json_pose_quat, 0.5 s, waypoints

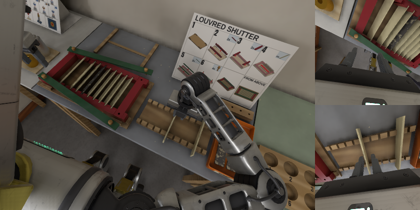R 384 -252 952, 0 2 -100, -10 -99 -2, 22. L 354 322 1043, 0 0 -100, 16 -99 0, 60. Base. Camera 127 -220 1486, 45 11 -89, 34 -94 6
{"right": {"position": [0.384, -0.252, 0.952], "rotation": [0.010, -0.999, 0.049, 0.001], "gripper": 0.022}, "left": {"position": [0.354, 0.322, 1.043], "rotation": [0.001, 0.997, 0.081, 0.001], "gripper": 0.060}, "base": [0.000, 0.000, 0.000]}

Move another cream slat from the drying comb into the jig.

{"right": {"position": [0.384, -0.238, 0.950], "rotation": [-0.002, -0.999, 0.050, 0.002]}}
